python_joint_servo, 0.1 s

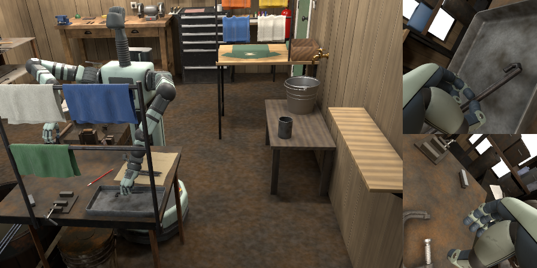R joints 135 63 44 137 59 24 -24, 426 -263 885, -1 0 -100, 100 -1 -1, 39, tips 12 13 104, 18 65 105, 3 65 105, -11 65 102. L joints 105 28 33 81 16 7 -43, 621 219 755, 0 1 -100, -98 20 0, 0, tips 15 -30 90, 16 -47 91, 5 -37 55, -8 -35 49. Torso joints 663. Base. Camera 1741 892 1724, -85 -24 -47, -25 97 -4
right.servo_j([2.364, 1.107, 0.771, 2.391, 1.036, 0.415, -0.425])
right.gripper.move(0.039)
right.move_thumb(0.012, 0.013, 0.104)
right.move_index(0.018, 0.065, 0.105)
right.move_middle(0.003, 0.065, 0.105)
right.move_ring(-0.011, 0.065, 0.102)
left.servo_j([1.827, 0.482, 0.572, 1.405, 0.274, 0.117, -0.758])
left.gripper.move(0.000)
left.move_thumb(0.015, -0.030, 0.090)
left.move_index(0.016, -0.047, 0.091)
left.move_middle(0.005, -0.037, 0.055)
left.move_ring(-0.008, -0.035, 0.049)
torso.move(0.663)
base.move(0.000, 0.000, 0.000)

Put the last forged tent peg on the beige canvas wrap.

right.gripper.move(0.040)
right.move_ring(-0.011, 0.066, 0.102)
left.servo_j([1.855, 0.487, 0.572, 1.423, 0.288, 0.109, -0.752])
left.move_thumb(0.016, -0.033, 0.088)
left.move_index(0.017, -0.044, 0.090)
